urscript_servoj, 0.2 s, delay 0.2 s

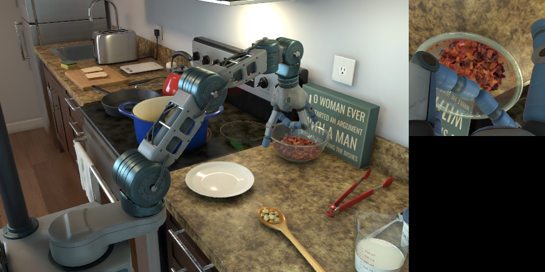R joints 7 -11 37 49 5 84 -91, 738 16 104, 17 1 -98, -2 100 0, 0, tips 0 -9 126, 102 0 154, 0 9 127, -102 0 154. Torso joints 529. Camera -44 -804 603, 45 79 -42, 87 -50 -1
servoj([0.1148, -0.1995, 0.6416, 0.8589, 0.0841, 1.4663, -1.5942])
rq_move(255)
set_thumb([0.000, -0.009, 0.126])
set_index([0.102, 0.000, 0.154])
set_middle([0.000, 0.009, 0.127])
set_ring([-0.102, 0.000, 0.154])
set_torso([0.529])

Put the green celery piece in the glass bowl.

servoj([0.1595, -0.2646, 0.5483, 1.0684, 0.0713, 1.2727, -1.5611])
set_thumb([0.000, -0.008, 0.126])
set_middle([0.000, 0.006, 0.124])
